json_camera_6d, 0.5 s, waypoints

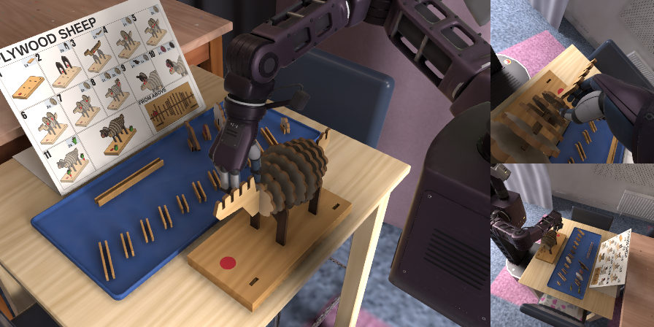R 5 29 812, 22 60 77, -57 72 -40, 16, tips 19 28 105, 18 57 103, 4 57 105, -8 34 55, -18 33 50. Base. Camera 712, 0 -76 -65
{"arm": {"position": [0.005, 0.029, 0.812], "rotation": [0.791, 0.348, -0.503, -0.570, 0.717, -0.401], "gripper": 0.016, "thumb": [0.019, 0.028, 0.105], "index": [0.018, 0.057, 0.103], "middle": [0.004, 0.057, 0.105], "ring": [-0.008, 0.034, 0.055], "little": [-0.018, 0.033, 0.050]}, "base": [0.000, 0.000, 0.000]}

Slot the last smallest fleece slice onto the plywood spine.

{"arm": {"position": [-0.004, -0.007, 0.838], "rotation": [0.710, 0.478, -0.516, -0.689, 0.624, -0.369], "gripper": 0.014, "thumb": [0.018, 0.029, 0.105], "index": [0.018, 0.055, 0.103], "middle": [0.004, 0.056, 0.105], "ring": [-0.008, 0.034, 0.056], "little": [-0.018, 0.033, 0.050]}, "base": [0.000, 0.000, 0.000]}
